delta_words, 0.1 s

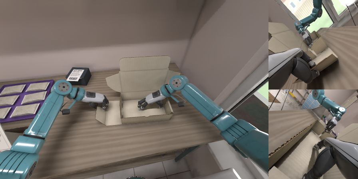R 92 543 352, -3 100 6, -100 -3 -6, 96, tips 15 -13 122, 21 106 124, 4 107 125. L -167 520 336, 18 98 4, -96 19 -23, 0, tips 15 -33 122, 20 -45 123, 4 -48 125. Base. Head -11 48. Camera 557, 0 74 67, 100 0 0

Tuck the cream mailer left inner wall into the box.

R down 13 tipnear 1 close 7t499505501i500499501m499495502 L left 1 up 2 away 2 tipnear 1 tipleft 2t503471487i498518489m502515492 E500500
